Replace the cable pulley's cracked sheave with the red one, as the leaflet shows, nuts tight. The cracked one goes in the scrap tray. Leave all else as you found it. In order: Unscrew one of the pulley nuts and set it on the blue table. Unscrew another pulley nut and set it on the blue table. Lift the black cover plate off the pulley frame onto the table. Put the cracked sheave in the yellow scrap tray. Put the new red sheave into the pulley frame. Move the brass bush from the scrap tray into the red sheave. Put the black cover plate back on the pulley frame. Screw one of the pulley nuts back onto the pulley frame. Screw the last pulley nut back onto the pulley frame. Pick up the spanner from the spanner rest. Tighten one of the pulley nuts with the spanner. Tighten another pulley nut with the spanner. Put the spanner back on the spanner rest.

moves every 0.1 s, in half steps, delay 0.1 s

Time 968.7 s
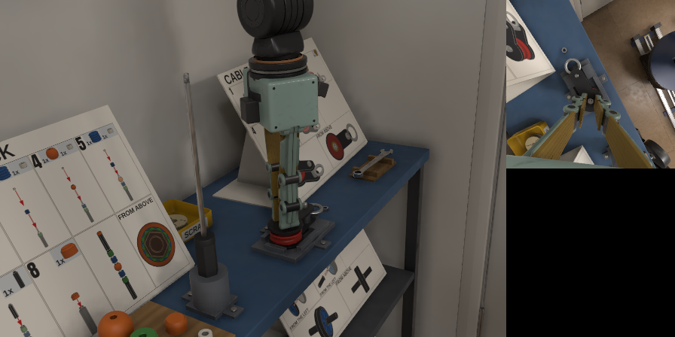C521 R506601463500600500547500412020e546418413

R500498500500414500500
R500500500500414500500
R500500500500416500500
R500500500500416500500
R500500500500430500480
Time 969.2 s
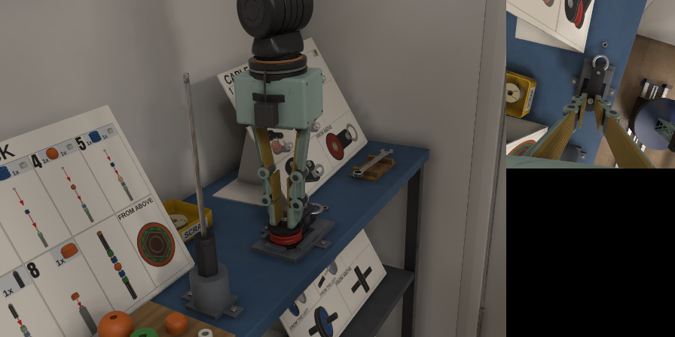C521 R506601463500600500593500463020e546417413

R500500500500458500500
R500500500500482500500
hold
hold
hold
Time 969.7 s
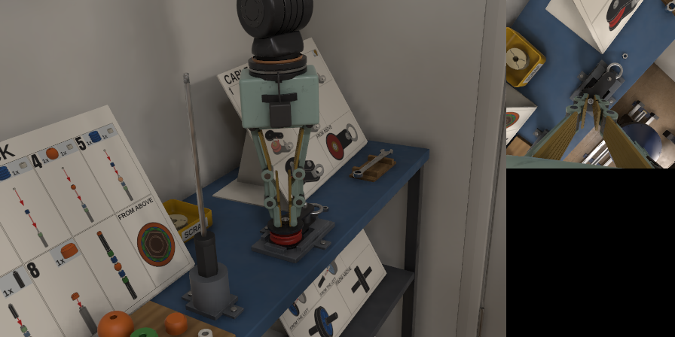C521 R506601463500600500600500497012e546417413

hold
R500500500500534500500
R500500500500568500500
R500500500500586500500
R500500500500586500500
